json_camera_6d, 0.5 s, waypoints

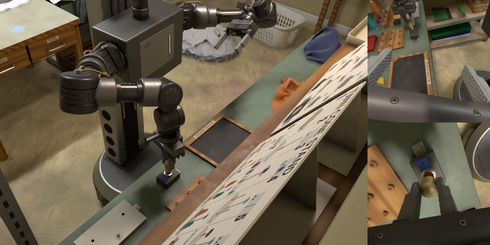R -52 136 1158, -4 73 68, -61 -56 56, 25. L 164 -283 1301, -60 78 -17, -56 -26 78, 110. Base. Camera 980, 4 -73 -68
{"right": {"position": [-0.052, 0.136, 1.158], "rotation": [-0.792, 0.389, -0.471, -0.609, -0.557, 0.564], "gripper": 0.025}, "left": {"position": [0.164, -0.283, 1.301], "rotation": [-0.568, -0.566, -0.597, -0.562, -0.263, 0.784], "gripper": 0.110}, "base": [0.000, 0.000, 0.000]}

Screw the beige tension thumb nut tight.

{"right": {"position": [-0.052, 0.136, 1.158], "rotation": [-0.892, -0.335, 0.305, 0.451, -0.594, 0.666], "gripper": 0.019}, "left": {"position": [0.164, -0.283, 1.301], "rotation": [-0.568, -0.566, -0.597, -0.562, -0.263, 0.784], "gripper": 0.110}, "base": [0.000, 0.000, -0.001]}
